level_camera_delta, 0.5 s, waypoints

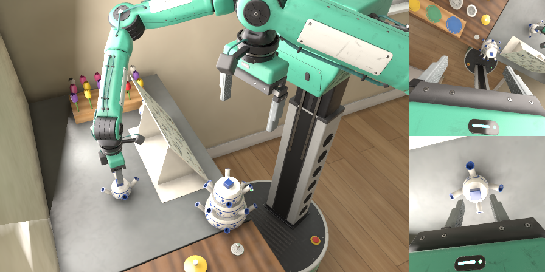R -275 957 816, 1 100 -1, 42 -1 -91, 50. L 93 443 546, -1 100 0, -68 -1 73, 110. Base. Camera 1862, 1 69 73, 100 -2 0

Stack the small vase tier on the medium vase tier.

R499543502 L500500500500500499500 B500500500
